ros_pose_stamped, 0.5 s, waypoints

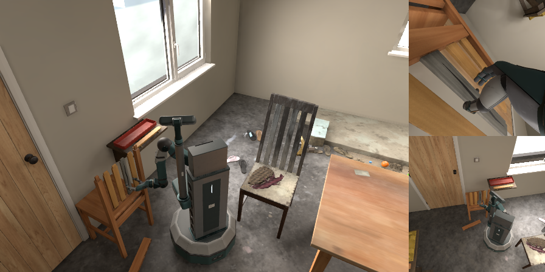R 214 484 698, 77 62 16, -63 78 0, 57, tips 15 11 124, 22 82 125, 4 83 125. Base. Camera -1232 518 2070, 74 -32 -58, -40 -91 -1
pose: {position: {x: 0.2136, y: 0.4844, z: 0.6981}, orientation: {x: -0.215, y: 0.609, z: 0.255, w: 0.719}}
gripper: {position: 0.0566}
thumb: {thumb_x: 0.0154, thumb_y: 0.0111, thumb_z: 0.1243}
index: {index_x: 0.0215, index_y: 0.0824, index_z: 0.1248}
middle: {middle_x: 0.0039, middle_y: 0.0831, middle_z: 0.1249}
base: {forward: 0.0000, left: 0.0000, turn_left: 0.000}

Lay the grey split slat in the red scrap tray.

pose: {position: {x: 0.2336, y: 0.4993, z: 0.6962}, orientation: {x: -0.206, y: 0.612, z: 0.243, w: 0.723}}
gripper: {position: 0.0570}
thumb: {thumb_x: 0.0155, thumb_y: 0.0108, thumb_z: 0.1243}
index: {index_x: 0.0216, index_y: 0.0826, index_z: 0.1248}
middle: {middle_x: 0.0039, middle_y: 0.0830, middle_z: 0.1250}
base: {forward: 0.0003, left: 0.0000, turn_left: 0.000}
